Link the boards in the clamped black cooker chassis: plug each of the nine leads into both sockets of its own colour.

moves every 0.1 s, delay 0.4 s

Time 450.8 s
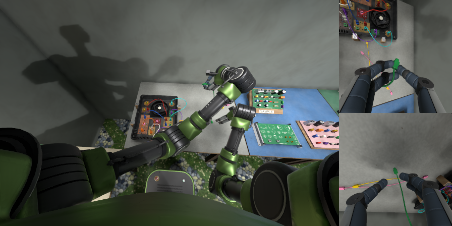C558 R589673344472594519417486446033t500474646i512517646m488531646e561654251 L554618370471588539514464592000t500509646i512489645m488501639e507620290

R480530515
R486516509
hold
hold
hold
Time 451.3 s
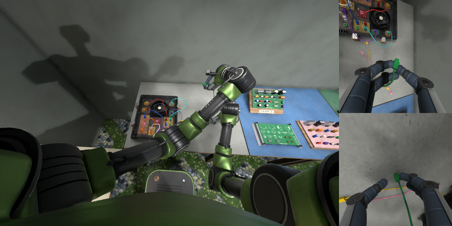C558 R583688350479598506417486446033t500474646i512517646m488531646e561654255 L554618370471588539514464592000t500509646i512489645m488501639e507620289

hold
R499499500497499498500
R498499501495499496500
R498499501494499495500
R498500501494499496500
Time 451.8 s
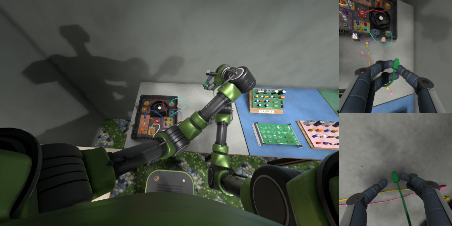C558 R580693353480598505417486446033t500474646i512517646m488531646e561653257 L554618370471588539514464592000t500509646i512489645m488501639e507620290

hold
R498499500
hold
hold
hold
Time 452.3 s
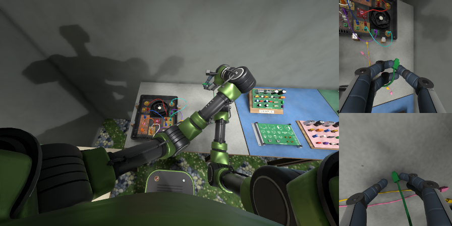C558 R580693353484599500417486446033t500474646i512517646m488531646e561653260 L554618370471588539514464592000t500509646i512489645m488501639e507620289

Rt500520498i500481493m500486501
Rt500523496i500478489m500478494
Rt500521496i500478489m500477493
Rt500521493i500479487m500478491
Rt500525490m500482493
hold
